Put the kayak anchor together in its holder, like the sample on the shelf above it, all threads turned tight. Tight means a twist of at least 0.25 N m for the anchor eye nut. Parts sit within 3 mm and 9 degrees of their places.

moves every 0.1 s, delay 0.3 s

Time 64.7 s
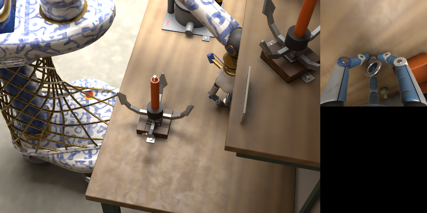C554 R554775455500600500599500513023t500480647i516509647m482511647e493691505

Rt500511494i483490492m513492492
Rt500513494i482490491m514492492
R499497500500500499500
R498488500499500495500i485491492
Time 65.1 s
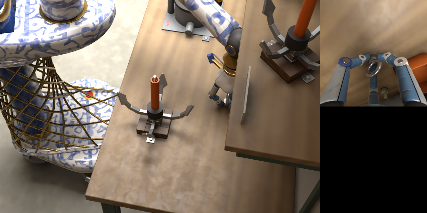C554 R554776455500600500599500513021t500481647i516509647m484510647e493691505

R494477502498498491500
R481469510497491491500t500513494i484490491m515492492
R469465516497482494500t500514493i482489489m517491490
R465460517497476498500t500516492i480488488m519490489
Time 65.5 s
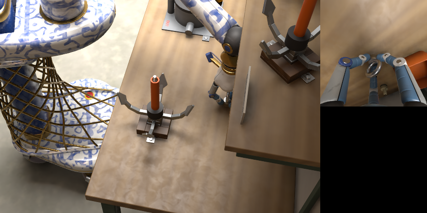C554 R554772455505600499599495513020t500482647i515509647m484509646e492687506

R466455513496474500500t500517492i479488487m519489488
R469451507496472501500m519489489
R471448502496471502500t500516492
R473448494497470503500
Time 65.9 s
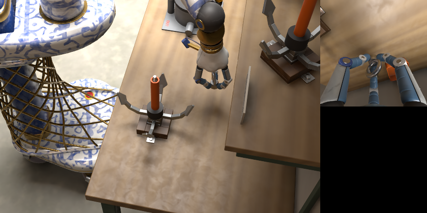C554 R541757461514599497591488540019t500482646i515508647m484509646e479664512

R474448488497469504500
R474450481497468504500
R473454476497468504500
R469461470497468505500
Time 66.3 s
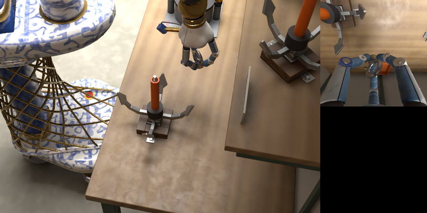C554 R529735460514599497565493576019t500482646i515508646m484509646e465651516

R465469466498470506500
R463481466499473506500
R463493468500476506500
R470502476501481506500
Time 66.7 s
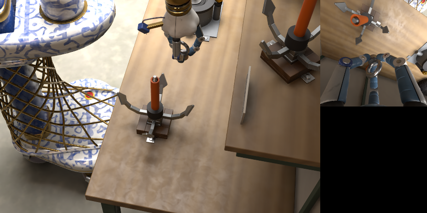C554 R515715447509600497518501598019t500482646i515508647m484509646e456648511

R479507485501487505500
R490505494500493503500
R497502499
hold
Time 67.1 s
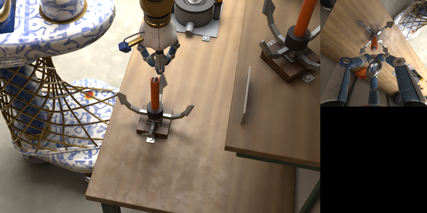C554 R502715437501600500489500599019t500482646i515508646m484509646e454651504

R500500500500501501500
hold
hold
R500499500500499500500
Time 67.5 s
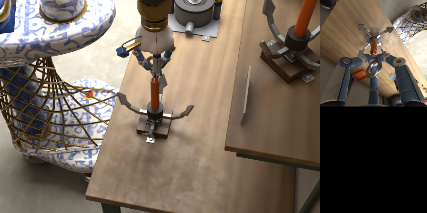C554 R501715436500600499487501599019t500482646i515508646m484509646e454651504

R500501500500496500500
R500504500500493499500
R499506500500492499500
R499505500500492500500
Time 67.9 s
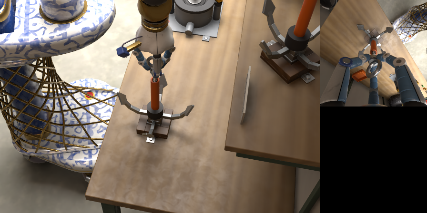C554 R501716436499600500485500599019t500482646i515508646m484509646e455651503

R499505500500491500500
R500505500500491500500
R499505500500492500500
R500505500
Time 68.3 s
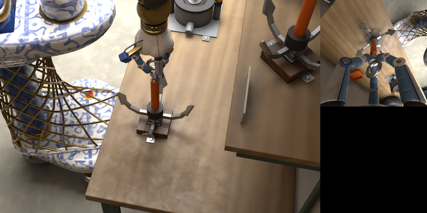C554 R501718436500600500472500596019t500482646i515508646m484509646e454651503

R500505500
R500505500
R500505500
R500499500
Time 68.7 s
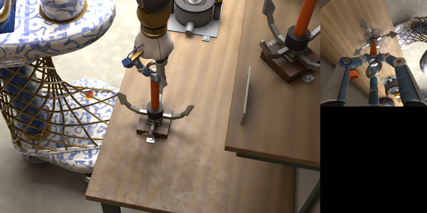C554 R501720436500600500466500594019t500482646i515508646m484509646e454651503

hold
hold
hold
hold
